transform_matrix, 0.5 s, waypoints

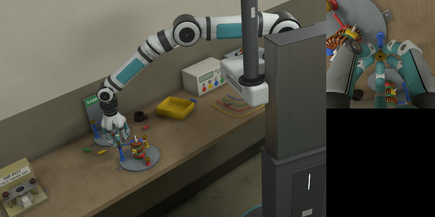R 242 680 110, 0 0 -100, 86 52 0, 22, tips 0 -19 146, 18 -6 146, 11 16 146, -11 14 145, -18 -6 146. Base. Camera -1180 730 1078, 84 -16 -51, -27 -95 -14
matrix: -0.516 0.856 0.003 0.242 0.856 0.516 -0.001 0.680 -0.003 0.002 -1.000 0.110; gripper: 0.022; thumb: 0.000 -0.019 0.146; index: 0.018 -0.006 0.146; middle: 0.011 0.016 0.146; ring: -0.011 0.014 0.145; little: -0.018 -0.006 0.146
base: 0.000 0.000 0.000

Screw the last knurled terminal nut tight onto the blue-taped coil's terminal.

matrix: -0.999 -0.036 0.002 0.242 -0.036 0.999 0.000 0.679 -0.002 0.000 -1.000 0.110; index: 0.017 -0.005 0.146; middle: 0.011 0.015 0.145
